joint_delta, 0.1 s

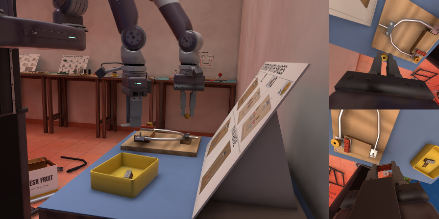R joints -19 46 40 74 -1 20 -18, 442 -57 93, 0 -1 -100, 62 -78 1, 41. L joints -8 67 16 61 0 36 117, 551 119 96, -1 0 -100, -95 -33 1, 18. Torso joints 897. Base. Camera 764 -759 267, -31 93 -18, 95 32 3

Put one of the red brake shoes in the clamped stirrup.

R455519483478503519273461 L500499500501501500499482 B500500500
